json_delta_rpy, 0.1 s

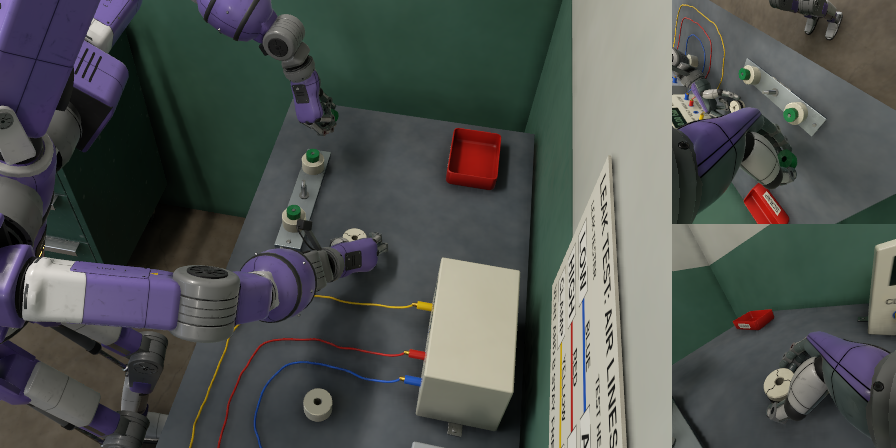R 574 194 821, -9 75 -65, 99 12 0, 57, tips 15 11 124, 24 82 125, 6 83 125, -10 41 62. L 503 458 927, 56 45 -70, 8 80 59, 22, tips 16 -28 124, 23 -64 126, 7 -65 125, -10 -43 56. Base. Camera 590 -684 1937, -4 64 -77, 100 7 0

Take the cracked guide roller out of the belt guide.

{"right": {"position": {"x": 0.0, "y": 0.0, "z": 6.0}, "grip": 0.60}, "left": {"grip": 0.06}}
